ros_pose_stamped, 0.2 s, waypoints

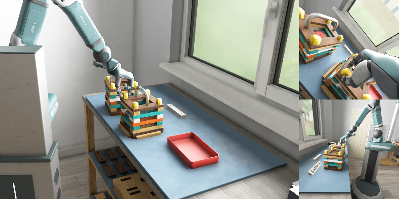R 279 -380 177, -4 -3 -100, 53 -85 1, 14, tips 14 26 123, 17 66 125, 6 43 71. Base. Camera -1079 -396 714, 92 -7 -38, -6 -100 3
pose: {position: {x: 0.2787, y: -0.3800, z: 0.1768}, orientation: {x: 0.961, y: 0.275, z: -0.022, w: 0.011}}
gripper: {position: 0.0142}
thumb: {thumb_x: 0.0142, thumb_y: 0.0256, thumb_z: 0.1234}
index: {index_x: 0.0171, index_y: 0.0663, index_z: 0.1246}
middle: {middle_x: 0.0062, middle_y: 0.0433, middle_z: 0.0706}
base: {forward: 0.0000, left: 0.0000, turn_left: 0.000}

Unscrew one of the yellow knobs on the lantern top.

pose: {position: {x: 0.2770, y: -0.3798, z: 0.1763}, orientation: {x: 0.989, y: 0.071, z: 0.127, w: 0.000}}
gripper: {position: 0.0000}
thumb: {thumb_x: 0.0172, thumb_y: 0.0476, thumb_z: 0.1174}
index: {index_x: 0.0181, index_y: 0.0483, index_z: 0.1186}
middle: {middle_x: 0.0061, middle_y: 0.0433, middle_z: 0.0707}
base: {forward: 0.0001, left: 0.0000, turn_left: 0.001}
